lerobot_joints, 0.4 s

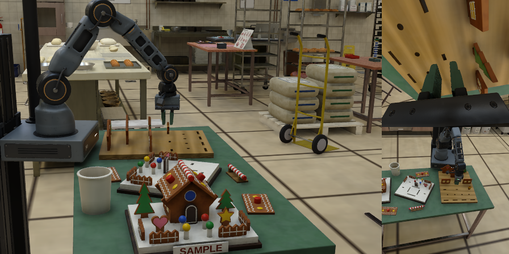R joints -21 27 111 -1 42 113, 460 154 110, 1 0 -100, -100 2 -1, 19. Torso joints 539. Base. Camera 551 -1713 559, 0 97 -25, 100 0 1
{"j1.pos": -21.2, "j2.pos": 27.4, "j3.pos": 110.7, "j4.pos": -0.6, "j5.pos": 41.5, "j6.pos": 112.8, "grip.pos": 20, "t1.pos": 538.8, "forward.pos": 0.0, "left.pos": 0.0, "turn_left.pos": 0.0}

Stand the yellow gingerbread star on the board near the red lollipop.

{"j1.pos": -33.1, "j2.pos": 33.9, "j3.pos": 99.9, "j4.pos": -0.2, "j5.pos": 45.6, "j6.pos": 119.0, "grip.pos": 20, "t1.pos": 538.7, "forward.pos": 0.0, "left.pos": 0.0, "turn_left.pos": 0.0}
